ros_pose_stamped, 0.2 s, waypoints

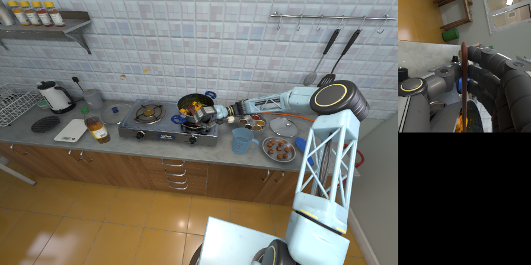R 644 407 226, -49 85 -18, 23 32 92, 1, tips 0 -14 174, 30 8 177, 0 10 178, -30 12 178. Base. Head 16 48. Camera 16 225 845, 65 18 -74, 27 -96 0
pose: {position: {x: 0.6437, y: 0.4074, z: 0.2261}, orientation: {x: 0.059, y: -0.765, z: -0.579, w: 0.276}}
gripper: {position: 0.0013}
thumb: {thumb_x: 0.0000, thumb_y: -0.0144, thumb_z: 0.1742}
index: {index_x: 0.0303, index_y: 0.0083, index_z: 0.1768}
middle: {middle_x: 0.0000, middle_y: 0.0102, middle_z: 0.1778}
ring: {ring_x: -0.0303, ring_y: 0.0121, ring_z: 0.1781}
base: {forward: 0.0000, left: 0.0000, turn_left: 0.000}
head: {pan: 0.275, tilt: 0.832}

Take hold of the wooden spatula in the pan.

pose: {position: {x: 0.6474, y: 0.4096, z: 0.2349}, orientation: {x: 0.045, y: -0.763, z: -0.578, w: 0.286}}
gripper: {position: 0.0000}
thumb: {thumb_x: 0.0000, thumb_y: 0.0114, thumb_z: 0.1604}
index: {index_x: 0.0303, index_y: -0.0058, index_z: 0.1700}
middle: {middle_x: 0.0000, middle_y: -0.0059, middle_z: 0.1700}
ring: {ring_x: -0.0303, ring_y: -0.0058, ring_z: 0.1701}
